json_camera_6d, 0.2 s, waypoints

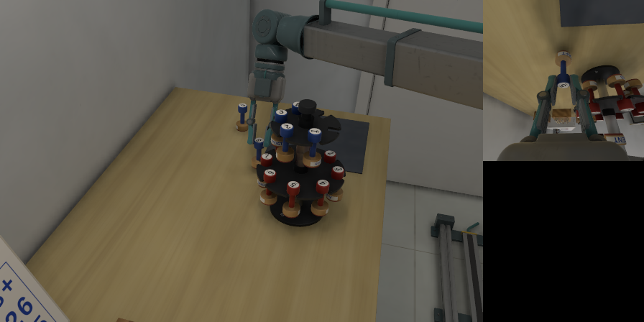R 39 -49 1071, -13 97 20, 96 17 -21, 21. Base. Camera 664, 1 -81 -58
{"arm": {"position": [0.039, -0.049, 1.071], "rotation": [0.239, -0.161, 0.958, 0.963, 0.169, -0.211], "gripper": 0.021}, "base": [0.000, 0.000, 0.000]}

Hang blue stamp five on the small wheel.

{"arm": {"position": [0.077, -0.085, 1.044], "rotation": [0.246, -0.160, 0.956, 0.960, 0.174, -0.218], "gripper": 0.012}, "base": [0.000, 0.000, 0.000]}
